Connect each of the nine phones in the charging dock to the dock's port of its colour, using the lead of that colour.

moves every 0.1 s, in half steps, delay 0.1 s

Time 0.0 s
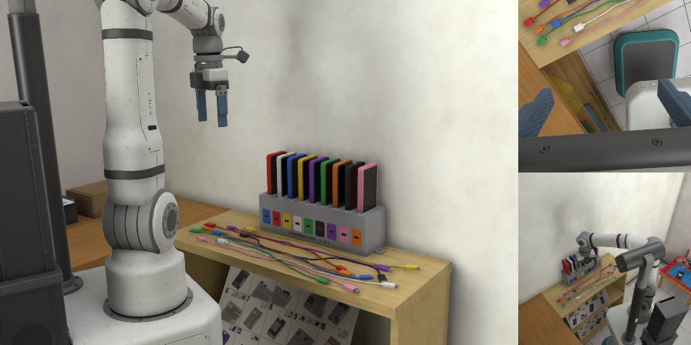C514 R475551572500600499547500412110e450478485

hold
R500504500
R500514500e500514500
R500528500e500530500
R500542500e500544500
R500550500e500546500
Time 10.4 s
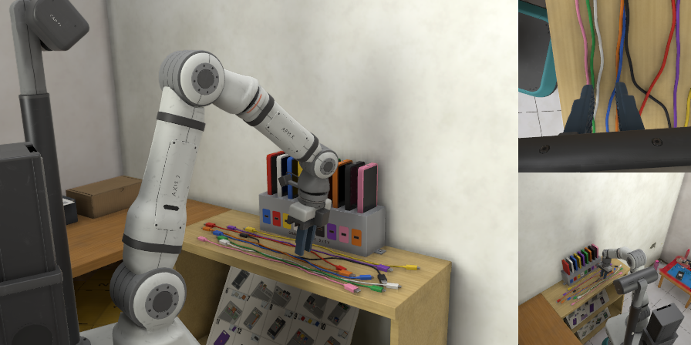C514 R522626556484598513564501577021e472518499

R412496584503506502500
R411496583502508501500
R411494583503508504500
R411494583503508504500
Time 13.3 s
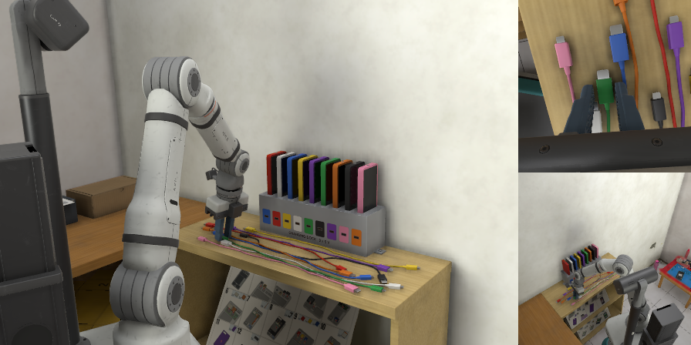C514 R475634598482597519573500568021e462521517

hold
hold
hold
hold
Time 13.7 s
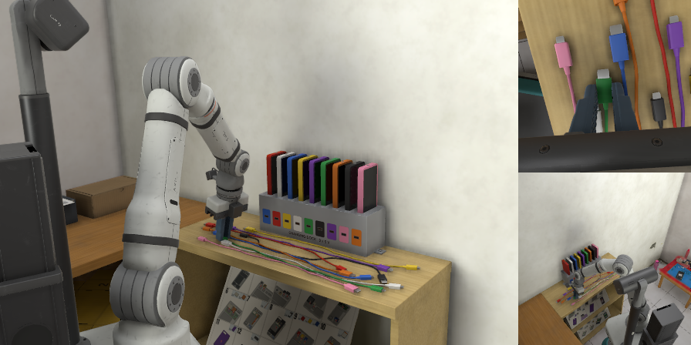C514 R475634598482597519573500568014e462521517

hold
R501484498
R504470497500502500500
R514466496500512500500
R524474493500522500500
R536484488500530500500
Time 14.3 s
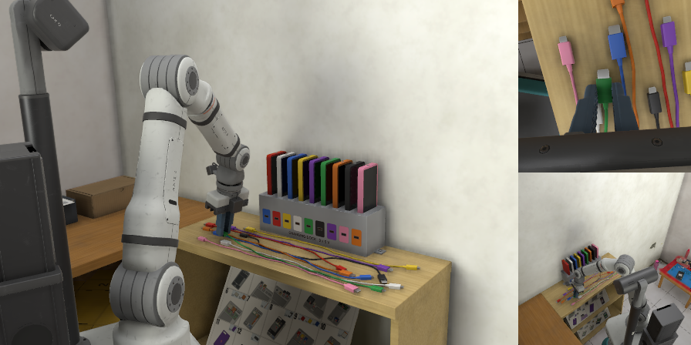C514 R476629597483597520575500566014e461520515

R544490483500536500500
R545494484500540500500
R545494484501540498500
R545494484501540498500
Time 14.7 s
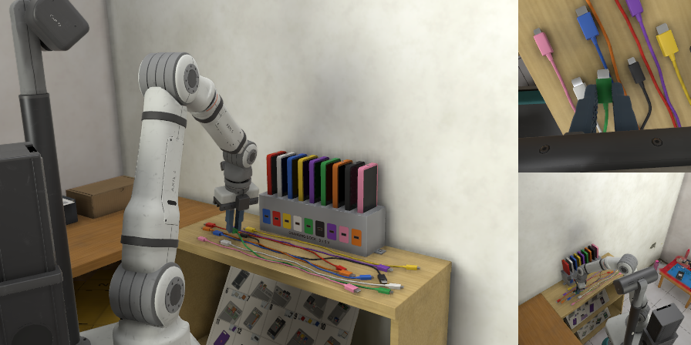C514 R484627595488597523589500546014e462518510

R546494482502540501500
R548494483502540501500
R546494482500540500500
R546494482501540498500
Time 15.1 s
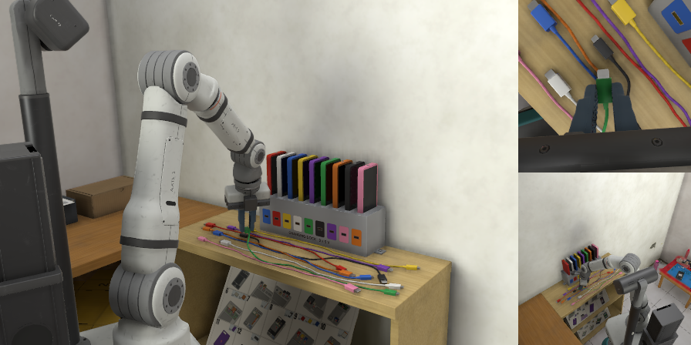C514 R494626591495596527599500517014e462517507

R546494482501540498500
R547494480500540500500
R547494480500540500500
R547494478501540498500
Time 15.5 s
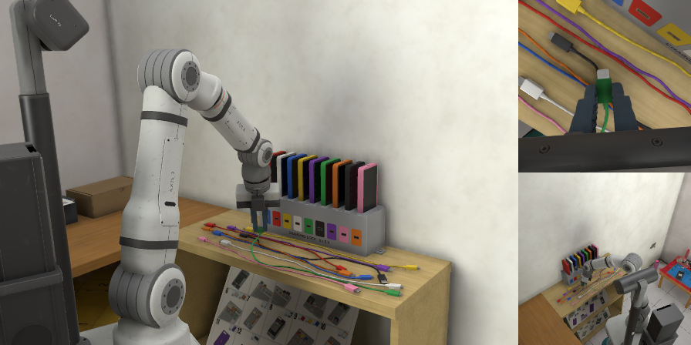C514 R503625587503596527599500489014e463517504

R545494477501538498500
R545496477500540500500
R545496477502540501500
R545496477502540501500
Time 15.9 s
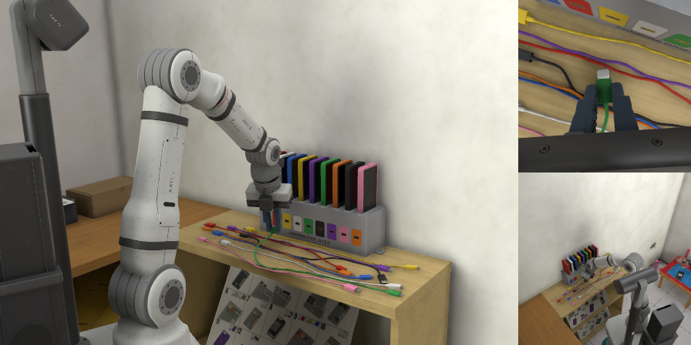C514 R513624583511596525593500462014e464517503

R543494476501538498500
R543498485500534500500
R540498494500528500500
R536502509500518500500
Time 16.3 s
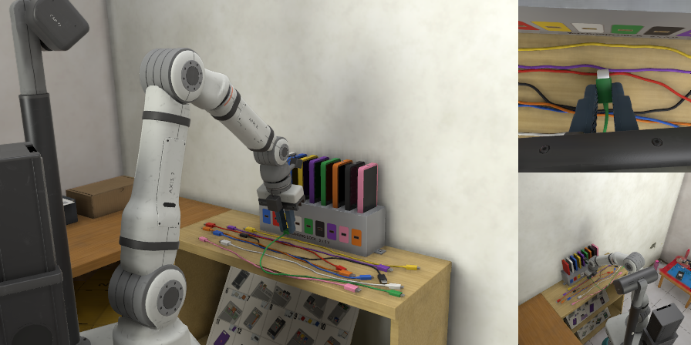C514 R520623579517596523582500442014e465517502

R529502518
R516504516
hold
hold
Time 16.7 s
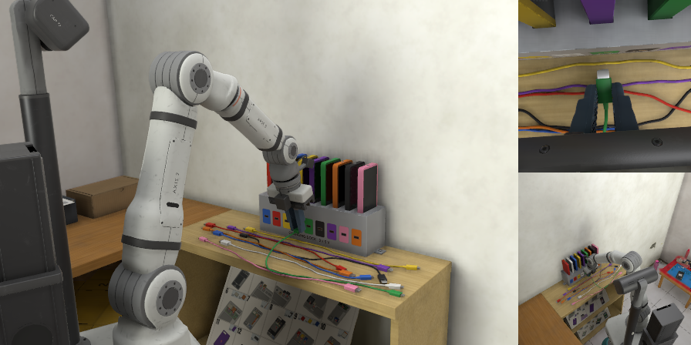C514 R526624581518596522577500436014e468518506

hold
hold
R505498503499502502500
R510496506
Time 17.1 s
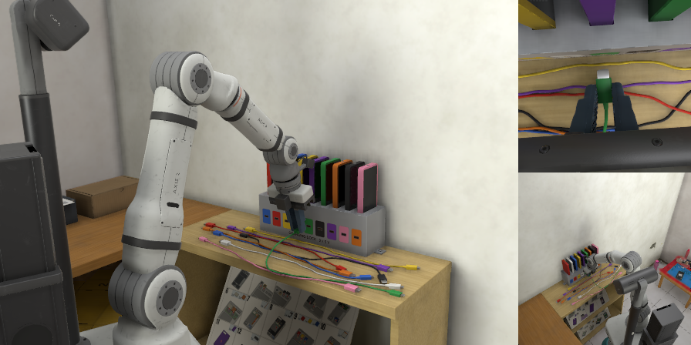C514 R526623581518596522577500436014e468518506

R513498509499502502500
R511500509
R510500510
R509498509
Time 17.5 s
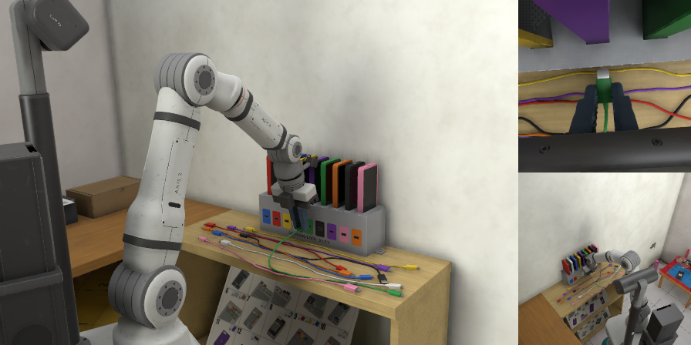C514 R529623583518596521576500435014e470519508

R507500508
R506500506
R507498508500500500500
R509498509
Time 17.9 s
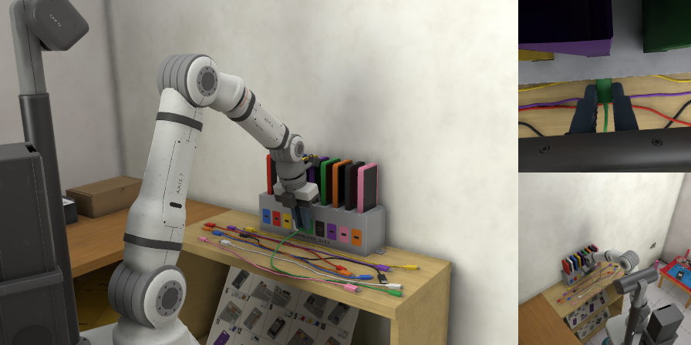C514 R529623584517596521576500435014e471520509

R509498509
hold
hold
hold
